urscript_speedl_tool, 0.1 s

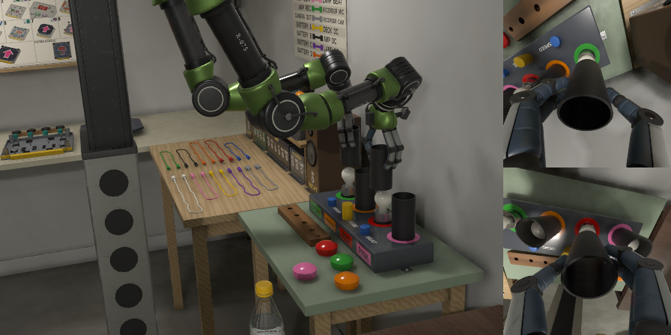R 304 489 1551, 0 100 -1, 50 0 -87, 49, tips 0 -33 145, 12 33 147, -12 33 147. L 255 488 1767, 12 99 -3, 27 0 96, 50, tips 0 33 145, 12 -34 147, -12 -33 147. Base. Camera 713, -2 30 95, 100 6 0

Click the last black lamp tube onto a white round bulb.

speedl(in_tool([0.000, 0.000, 0.000, 0.00, 0.00, 0.00]), a=5) # right
rq_move(186) # right
set_thumb([0.000, 0.000, 0.000]) # right
set_index([0.000, 0.000, 0.000]) # right
set_middle([0.000, 0.000, 0.000]) # right
speedl(in_tool([0.000, 0.000, 0.000, 0.00, 0.00, 0.00]), a=5) # left
rq_move(185) # left
set_thumb([0.000, 0.000, 0.000]) # left
set_index([0.000, 0.000, 0.000]) # left
set_middle([0.000, 0.000, 0.000]) # left
set_base([0.000, 0.000, 0.00])
